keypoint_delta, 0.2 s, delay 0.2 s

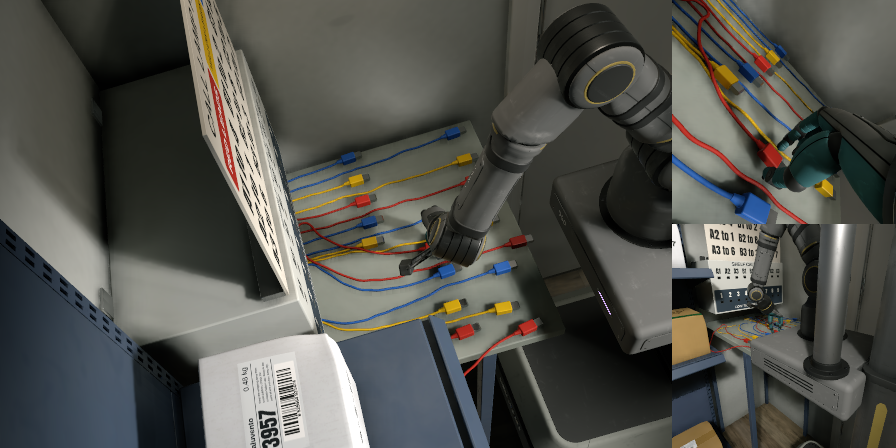R -1 1024 586, 0 100 0, -17 0 99, 14, tips 12 20 104, 13 58 105, 5 37 62. Base. Camera 1883, -14 84 53, 99 17 0

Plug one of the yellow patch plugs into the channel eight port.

R458469507499499504501499495t500500500i499500500m500500500 B500500500
